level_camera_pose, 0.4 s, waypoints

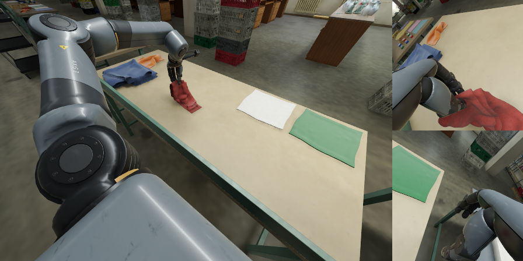R 582 311 77, 0 100 0, 84 0 54, 70, tips 17 4 123, 27 90 125, 6 90 124, -16 90 121. L -99 380 679, 3 100 -6, 43 -6 -90, 5, tips 17 -34 124, 24 -56 125, 6 -55 125, -13 -49 121. Base. Head 38 50. Camera 1311, 0 77 64, 100 0 0
R646578269500600500584500554070t500500500i500500500m500500500r500500500 L475595420503600494543494410005t500500500i500500500m500500500r500500500 B500500500 E500500

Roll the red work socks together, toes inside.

Ri500501500 L477596418503600495544494411001t500497499i500501499m500501499 E501500
